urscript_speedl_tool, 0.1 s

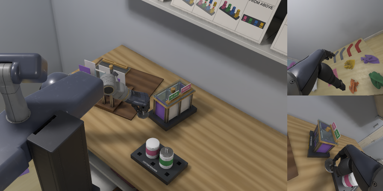R 11 1157 1207, 17 98 4, 97 -18 15, 4, tips 15 32 124, 16 57 125, 6 45 63, -10 43 56, -22 42 51. L -764 955 1070, 0 100 0, 85 0 -53, 96, tips 15 12 123, 21 -106 124, 4 -106 125, -13 -107 122, -28 -104 102. Base. Camera 1292, 1 66 75, 100 -1 0

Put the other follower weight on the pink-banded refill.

speedl(in_tool([-0.255, 0.031, -0.017, 0.02, -0.13, 0.58]), a=5) # right
rq_move(255) # right
set_thumb([0.000, 0.000, 0.000]) # right
set_index([0.000, 0.000, 0.000]) # right
set_middle([0.000, 0.000, 0.000]) # right
set_ring([0.000, 0.000, 0.000]) # right
set_little([0.000, 0.000, 0.000]) # right
speedl(in_tool([0.000, 0.000, 0.000, 0.00, 0.00, 0.00]), a=5) # left
rq_move(0) # left
set_thumb([0.000, 0.000, 0.000]) # left
set_index([0.000, 0.000, 0.000]) # left
set_middle([0.000, 0.000, 0.000]) # left
set_ring([0.000, 0.000, 0.000]) # left
set_little([0.000, 0.000, 0.000]) # left
set_base([0.000, 0.000, 0.00])
